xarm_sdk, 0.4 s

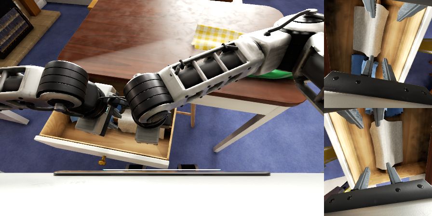R 255 30 786, 15 4 -99, 98 -12 14, 45. L 273 136 787, 12 -9 -99, -96 23 -14, 24. Base. Head 0 62. Camera 104 0 1185, 47 0 -88, 0 -100 0
right.set_servo_cartesian([254.6, 29.6, 786.3, 171.7, -3.3, 83.7])
right.set_gripper_position(349)
left.set_servo_cartesian([273.4, 136.3, 786.7, -171.9, -3.5, -103.8])
left.set_gripper_position(187)
base.move(0.0, 0.0, 0.0)
head.move(0.0, 62.0)

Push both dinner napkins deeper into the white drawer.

right.set_servo_cartesian([275.0, 38.1, 792.5, 171.1, 1.2, 101.8])
right.set_gripper_position(619)
left.set_servo_cartesian([300.7, 186.5, 793.0, -171.3, 0.9, -121.9])
left.set_gripper_position(496)
base.move(-0.1, 0.0, 0.0)
head.move(0.0, 61.9)
